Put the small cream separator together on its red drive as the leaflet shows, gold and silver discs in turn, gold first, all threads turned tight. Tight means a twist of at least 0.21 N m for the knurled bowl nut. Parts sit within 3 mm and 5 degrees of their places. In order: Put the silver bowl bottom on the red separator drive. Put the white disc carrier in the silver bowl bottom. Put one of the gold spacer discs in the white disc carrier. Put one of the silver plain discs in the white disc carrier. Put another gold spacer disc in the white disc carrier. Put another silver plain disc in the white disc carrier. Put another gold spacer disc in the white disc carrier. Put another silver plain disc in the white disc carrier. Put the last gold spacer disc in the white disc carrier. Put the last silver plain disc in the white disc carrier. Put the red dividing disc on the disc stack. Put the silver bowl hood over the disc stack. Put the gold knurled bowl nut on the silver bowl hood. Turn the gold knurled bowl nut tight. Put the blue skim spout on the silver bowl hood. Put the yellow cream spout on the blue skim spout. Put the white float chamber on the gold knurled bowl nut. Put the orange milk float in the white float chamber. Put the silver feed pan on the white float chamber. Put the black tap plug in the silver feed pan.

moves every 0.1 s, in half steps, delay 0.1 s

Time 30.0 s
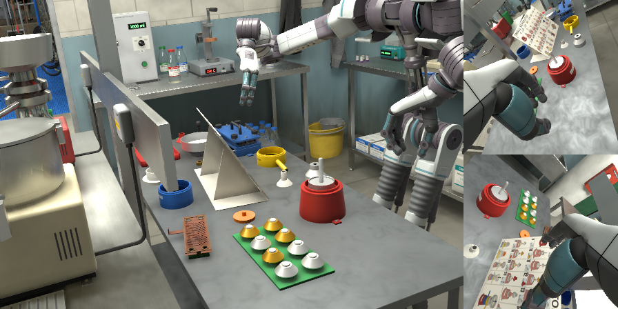C520 R506592673478597502503502400119t521486652i530630654m506630655e540571803 L603602527500600500575500433032t521468653i534415654m509416654e728531530

R536494497499498477500e499516490
R530492498499498481500e499512490
R523492499500498484500e498510492
R521494500500498487500e498508492
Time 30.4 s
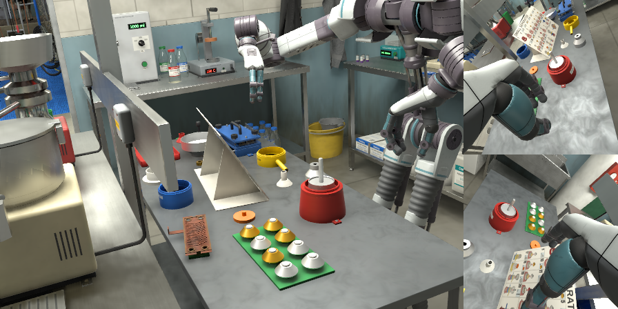C520 R514591673493600500505500400119t521486652i530630654m506630655e539574801 L603602527500600500575500433032t521468653i534415654m509416654e728531530

R516494500500498488500e499508493
R512494500
R506498501500500496500
hold
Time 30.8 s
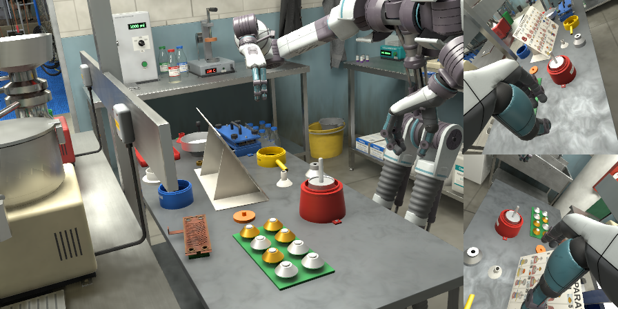C520 R518590673499600500506500400119t521486652i530630654m506630655e539576800 L603602527500600500575500433032t521468653i534415654m509416654e728531530

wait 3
Ri501500500m501500500
Ri503500500m502500500
Ri503500500m503500500
hold
